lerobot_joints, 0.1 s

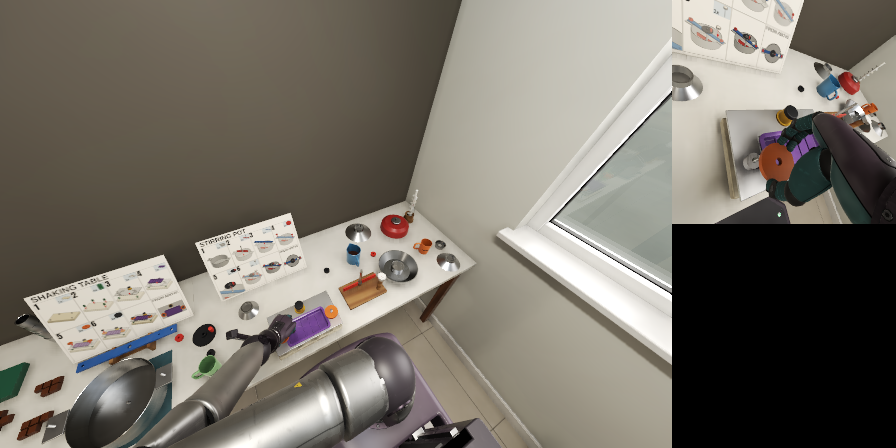R joints -89 72 -42 122 -136 -8 -113, 356 157 146, 0 1 -100, 73 -68 -1, 46, tips 15 15 124, 24 76 125, 6 75 125, -10 42 56, -22 42 51. Torso joints 900. Base. Camera 13 119 988, 63 -32 -71, -46 -89 0
{"j1.pos": -88.8, "j2.pos": 72.4, "j3.pos": -41.8, "j4.pos": 122.1, "j5.pos": -136.4, "j6.pos": -8.2, "j7.pos": -112.8, "grip.pos": 48, "thumb_x.pos": 14.7, "thumb_y.pos": 14.7, "thumb_z.pos": 124.4, "index_x.pos": 23.8, "index_y.pos": 76.4, "index_z.pos": 125.3, "middle_x.pos": 6.3, "middle_y.pos": 75.4, "middle_z.pos": 124.9, "ring_x.pos": -10.3, "ring_y.pos": 42.0, "ring_z.pos": 55.9, "little_x.pos": -21.8, "little_y.pos": 41.6, "little_z.pos": 50.6, "t1.pos": 900.4, "forward.pos": 0.0, "left.pos": 0.0, "turn_left.pos": 0.0}

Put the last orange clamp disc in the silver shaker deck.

{"j1.pos": -86.5, "j2.pos": 74.2, "j3.pos": -41.0, "j4.pos": 118.5, "j5.pos": -136.1, "j6.pos": -8.3, "j7.pos": -112.8, "grip.pos": 33, "thumb_x.pos": 15.9, "thumb_y.pos": 29.0, "thumb_z.pos": 122.4, "index_x.pos": 22.9, "index_y.pos": 68.9, "index_z.pos": 124.2, "middle_x.pos": 6.3, "middle_y.pos": 67.8, "middle_z.pos": 123.0, "ring_x.pos": -10.5, "ring_y.pos": 42.2, "ring_z.pos": 55.8, "little_x.pos": -21.1, "little_y.pos": 40.8, "little_z.pos": 51.0, "t1.pos": 900.4, "forward.pos": 0.2, "left.pos": 0.2, "turn_left.pos": 0.0}
